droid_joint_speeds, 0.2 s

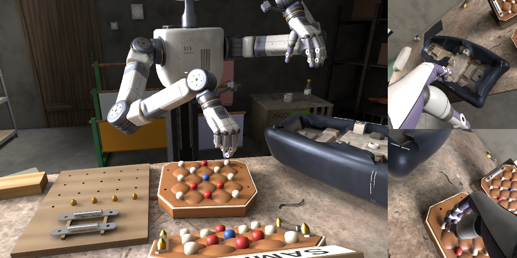R joints 50 25 -42 100 32 -88 34, 618 -118 79, 0 0 -100, 99 17 0, 0, tips 15 40 125, 24 52 126, 6 51 126, -10 40 66, -21 39 60. L joints 92 45 -59 110 69 -102 56, 541 188 311, 0 0 -100, -100 0 0, 96, tips 15 12 123, 21 -106 124, 4 -106 125, -13 -107 122, -28 -104 102. Torso joints 694. Base. Camera 1253 -477 436, -86 35 -36, 38 92 -2

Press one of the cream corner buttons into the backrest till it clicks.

[-0.02, 0.00, -0.01, -0.01, -0.01, 0.02, 0.00, 1.00, 0.006, 0.059, -0.024, -0.009, -0.027, -0.014, -0.005, -0.024, -0.017, 0.000, 0.000, -0.015, -0.001, 0.000, -0.016, 0.00, 0.00, 0.00, 0.00, 0.00, 0.00, 0.00, 0.00, 0.000, 0.000, 0.000, 0.000, 0.000, 0.000, 0.000, 0.000, 0.000, 0.000, 0.000, 0.000, 0.000, 0.000, 0.000, 0.000, 0.000, 0.000, 0.00]
